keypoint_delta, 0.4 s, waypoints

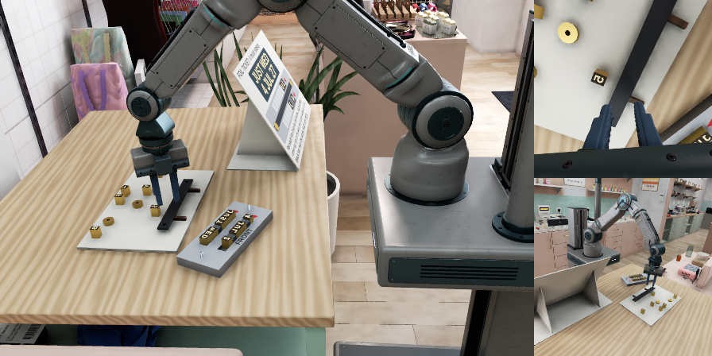R -252 561 927, 0 100 -1, 93 0 36, 26. Base. Camera 629, -3 49 87, 100 6 0

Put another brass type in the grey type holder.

R410500580514499482485500521 B500500500
